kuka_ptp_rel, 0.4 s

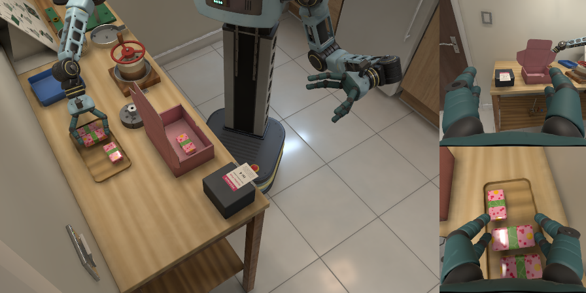R joints 77 61 -99 74 -54 37 -146, 607 -317 56, 46 48 -74, 72 -69 0, 70, tips 19 -43 131, 19 43 132, -19 46 131, -19 -46 131. L joints -8 14 55 118 -76 93 -143, 390 363 244, 70 -71 -7, -71 -70 6, 112, tips 19 66 131, 19 -66 131, -19 -66 131, -19 66 131. Torso joints 736. Base. Camera 1208 369 1070, -55 -22 -81, -34 94 -2

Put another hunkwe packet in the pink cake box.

R: PTP_REL {A1 14.29, A2 11.70, A3 -3.61, A4 19.80, A5 -11.81, A6 4.85, A7 18.24}
R: GRIP(71.7)
R: SET_middle({middle_x 0.0, middle_y -1.5, middle_z -0.1})
R: SET_ring({ring_x 0.0, ring_y 1.5, ring_z -0.1})
L: PTP_REL {A1 0.03, A2 0.02, A3 -0.06, A4 -0.04, A5 -0.05, A6 -0.03, A7 0.00}
